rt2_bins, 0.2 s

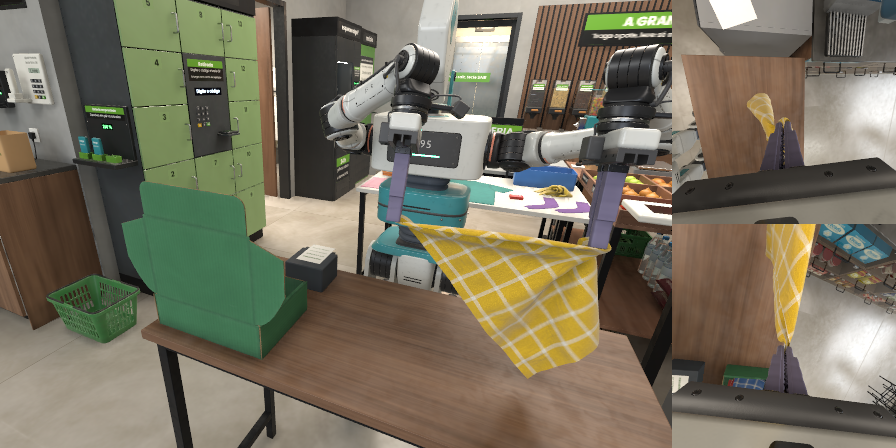R 586 49 339, 29 1 -96, 94 16 29, 2. L 530 366 333, 23 1 -97, 96 13 23, 3. Base. Camera 1186 205 558, -85 -38 -36, -42 91 2

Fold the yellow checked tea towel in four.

0 146 128 148 130 116 124 251 138 127 151 126 116 133 243 128 128 128
